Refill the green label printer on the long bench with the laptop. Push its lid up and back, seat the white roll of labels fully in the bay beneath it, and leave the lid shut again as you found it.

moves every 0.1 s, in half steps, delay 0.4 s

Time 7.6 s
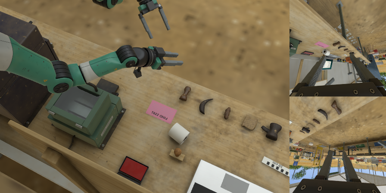C562 R524746418576557532461500592030e422702375 L507771470539563432587500550080e454706466

B493516428
B493517423
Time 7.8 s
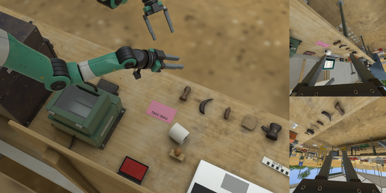C562 R525746414578557527468500595030e420702377 L512771466534563430590500544080e458706466

B492518419
B492519417
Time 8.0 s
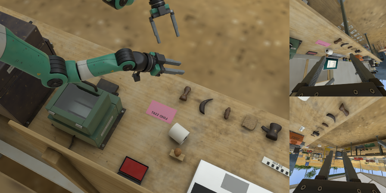C562 R525746407580557520476500597030e418702380 L517771460528563427593500535080e464706466

B492520414
B492520412
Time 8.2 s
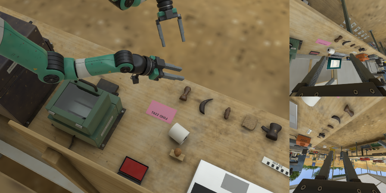C562 R525746400581557511486500599030e416702384 L523771454520563425597500526080e470706465

B491520411
B492520412
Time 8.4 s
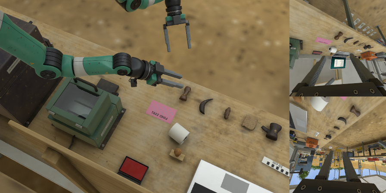C562 R525746393582557504495500600030e414702388 L527771447513563423599500517080e477706462

B492520413
B492519415
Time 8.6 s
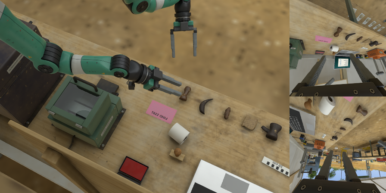C562 R522746383582557492510500599030e412702393 L533771436501563422600500502080e484706459

B492518417
B492518420
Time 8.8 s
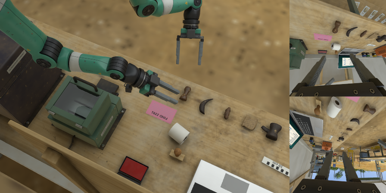C562 R519746375580557481523500597030e411702399 L536771426491563423599500489080e490706455

B493517425
B493516430
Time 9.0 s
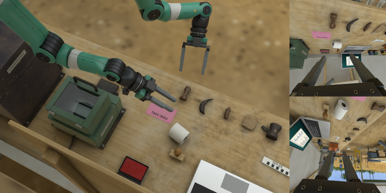C562 R515746367577557472535500594030e411702404 L538771415482563424597500477080e496706450

B494514436
B494513442
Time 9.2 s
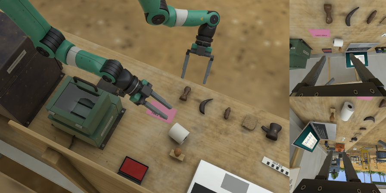C562 R510746360573557463546500589030e411702410 L539771406473563427594500465080e502706445

B495512449
B495510456
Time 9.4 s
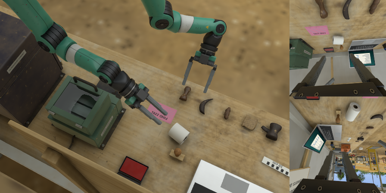C562 R506746356570557457553500585030e412702414 L539771399467563429591500458080e506706440

B496508464
B497506472
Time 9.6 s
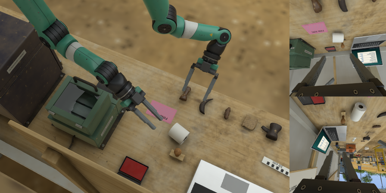C562 R500746350564557449562500578030e413702418 L537771389459563434585500448080e509706435

B498504480
B499502489
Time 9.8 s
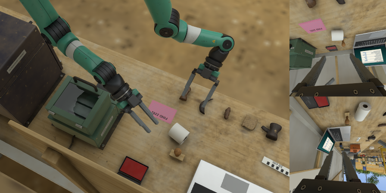C562 R497746348561557446566500575030e414702421 L537771385456563436582500443080e511706430

hold
hold
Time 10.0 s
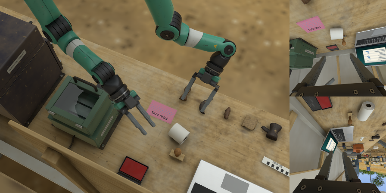C562 R494746345558557442570500571030e415702424 L535771380452563438579500439080e512706427

hold
hold
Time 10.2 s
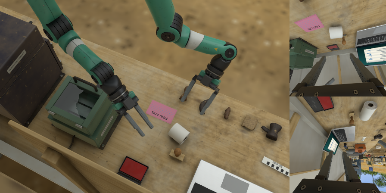C562 R492746344556557440573500568030e416702425 L534771377450563440577500436080e513706425

hold
R500508500e500508500 L500508500e500508500
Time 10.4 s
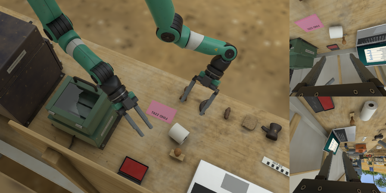C562 R492746344556557440573500568030e416702425 L534771377450563440577500436080e513706425

R500520500e500520500 L500520500e500520500
R500538500e500536500 L500538500e500536500
R500554500e501548498 L500554500e504546500
R500564500e501552498 L500564500e505552498
R500564500e501554498 L500564500e505554498
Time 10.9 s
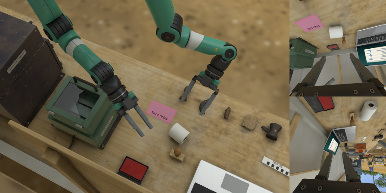C562 R492747344556557440573500568030e416702425 L534771377450563440577500436080e513706425

R500558500e500554500 L500558500e503554499
R500556500e500554500 L500556500e500554500
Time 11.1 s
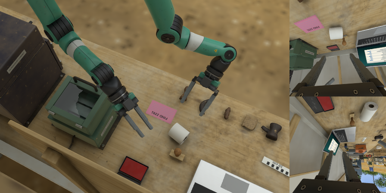C562 R492749344556557440573500568030e416705425 L534773377450563440577500436080e513708425

R500552500e500554500 L500552500e498554499
R500554500e500554500 L500552500e500554500
